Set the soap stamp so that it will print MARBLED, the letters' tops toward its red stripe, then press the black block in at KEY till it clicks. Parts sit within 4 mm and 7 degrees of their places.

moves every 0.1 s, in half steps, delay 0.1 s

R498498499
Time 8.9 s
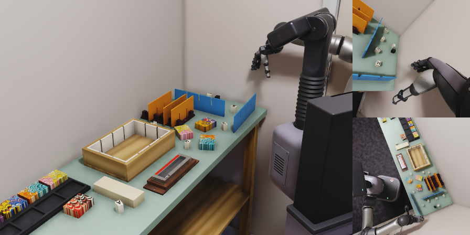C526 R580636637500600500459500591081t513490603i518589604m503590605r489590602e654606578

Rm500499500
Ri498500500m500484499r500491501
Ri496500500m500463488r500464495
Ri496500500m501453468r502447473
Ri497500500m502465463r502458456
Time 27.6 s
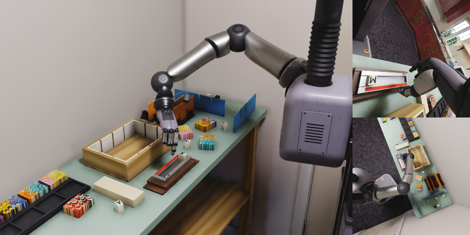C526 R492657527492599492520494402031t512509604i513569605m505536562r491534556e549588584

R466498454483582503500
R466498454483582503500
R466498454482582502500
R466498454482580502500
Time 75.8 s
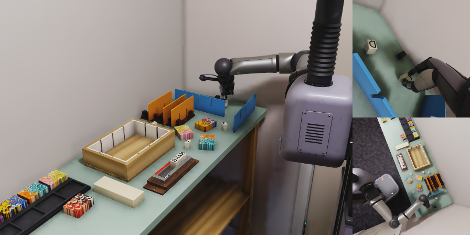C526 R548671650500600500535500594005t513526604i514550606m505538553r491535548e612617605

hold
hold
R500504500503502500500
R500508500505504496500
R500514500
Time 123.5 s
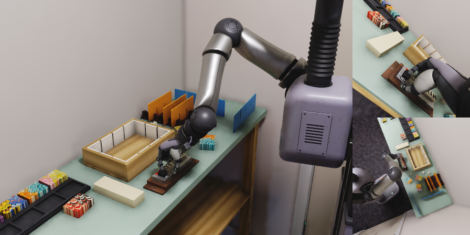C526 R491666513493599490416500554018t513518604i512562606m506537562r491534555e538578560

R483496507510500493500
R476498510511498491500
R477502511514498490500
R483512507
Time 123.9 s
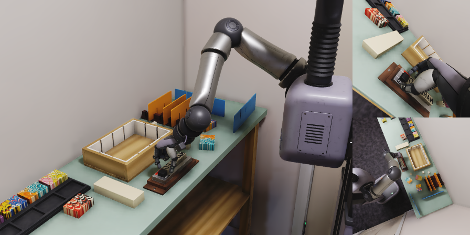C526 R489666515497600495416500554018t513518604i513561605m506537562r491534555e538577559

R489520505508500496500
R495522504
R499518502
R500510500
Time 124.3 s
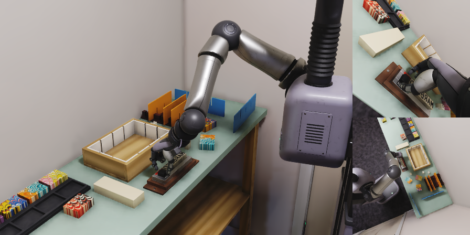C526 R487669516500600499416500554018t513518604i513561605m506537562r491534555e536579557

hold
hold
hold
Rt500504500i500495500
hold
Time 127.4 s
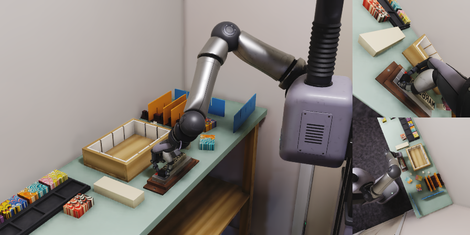C526 R487669516500600499416500554013t513521604i513556606m506537553r491535548e536579556

R506440499m500499506r500499505
R517408497m500500505r500499505
R529384494m500500504
R546384491r500500502
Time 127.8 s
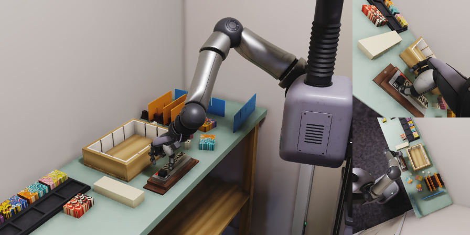C526 R487662516500600499416500554029t513510604i513568606m506536559r492534553e539576558

R555398488r500500501
R554424489i499501500r500500501
R546448491
R532468493
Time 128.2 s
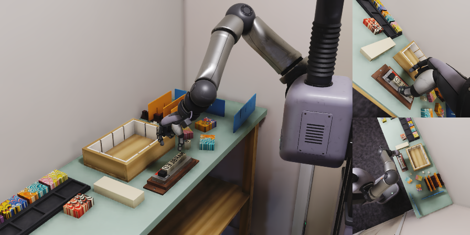C526 R495645514499600499416500554031t513510604i513569606m506537562r492534555e547567561

R521482495
hold
hold
R501498498
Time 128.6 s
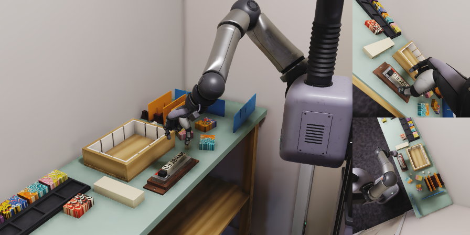C526 R499641514500600499416500554031t513509604i512569606m506537562r492534555e550564562

hold
hold
hold
hold
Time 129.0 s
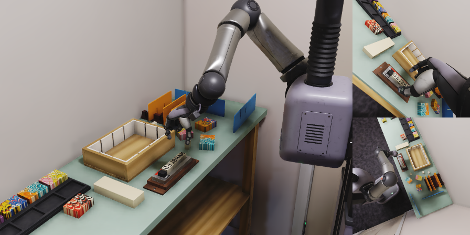C526 R499641514500600499416500554031t513509604i512569606m506537562r492534555e550564562

hold
hold
hold
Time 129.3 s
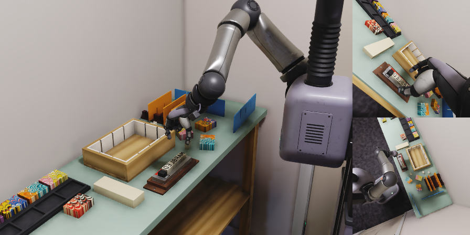C526 R499641514500600499416500554031t513509604i512569606m506537562r492534555e550564562

hold
hold
R501498498
done
